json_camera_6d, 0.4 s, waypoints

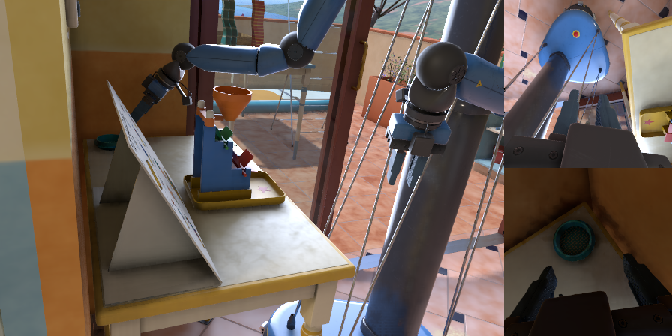R -340 -167 1259, -66 68 31, 3 -38 92, 94. L 287 18 799, -7 82 57, -99 -12 5, 27. Base. Camera 471, 9 -92 -39
{"right": {"position": [-0.340, -0.167, 1.259], "rotation": [-0.747, -0.622, -0.234, 0.032, -0.385, 0.923], "gripper": 0.094}, "left": {"position": [0.287, 0.018, 0.799], "rotation": [-0.108, 0.566, -0.818, -0.991, -0.123, 0.046], "gripper": 0.027}, "base": [0.000, 0.000, 0.000]}

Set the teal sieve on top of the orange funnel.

{"right": {"position": [-0.341, -0.166, 1.259], "rotation": [-0.748, -0.622, -0.233, 0.031, -0.384, 0.923], "gripper": 0.094}, "left": {"position": [0.286, 0.018, 0.799], "rotation": [-0.108, 0.565, -0.818, -0.991, -0.122, 0.047], "gripper": 0.027}, "base": [-0.003, -0.076, 0.117]}
